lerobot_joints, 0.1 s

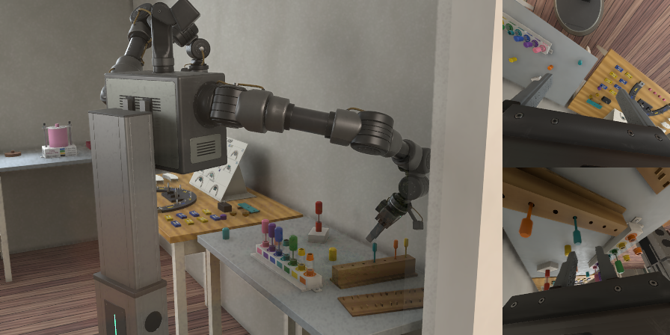R joints 72 62 -100 66 -68 38 -7, 444 -483 142, -11 57 -82, -98 -18 1, 33. L joints 136 28 -93 138 -69 41 -154, 331 159 501, 0 0 -100, 0 100 0, 110. Torso joints 924. Base. Camera -1040 -1374 734, 71 67 -21, 68 -73 -2
{"right_j1.pos": 72.2, "right_j2.pos": 62.0, "right_j3.pos": -99.6, "right_j4.pos": 65.8, "right_j5.pos": -67.9, "right_j6.pos": 37.6, "right_j7.pos": -6.9, "right_grip.pos": 30, "left_j1.pos": 136.4, "left_j2.pos": 28.0, "left_j3.pos": -93.4, "left_j4.pos": 137.7, "left_j5.pos": -69.1, "left_j6.pos": 40.6, "left_j7.pos": -153.7, "left_grip.pos": 100, "t1.pos": 924.4, "forward.pos": 0.0, "left.pos": 0.0, "turn_left.pos": 0.0}

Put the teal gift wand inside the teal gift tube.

{"right_j1.pos": 72.4, "right_j2.pos": 61.7, "right_j3.pos": -99.1, "right_j4.pos": 65.2, "right_j5.pos": -67.2, "right_j6.pos": 35.3, "right_j7.pos": -5.4, "right_grip.pos": 30, "left_j1.pos": 136.4, "left_j2.pos": 28.0, "left_j3.pos": -93.4, "left_j4.pos": 137.7, "left_j5.pos": -69.0, "left_j6.pos": 40.6, "left_j7.pos": -153.6, "left_grip.pos": 100, "t1.pos": 924.4, "forward.pos": 0.0, "left.pos": 0.0, "turn_left.pos": 0.0}
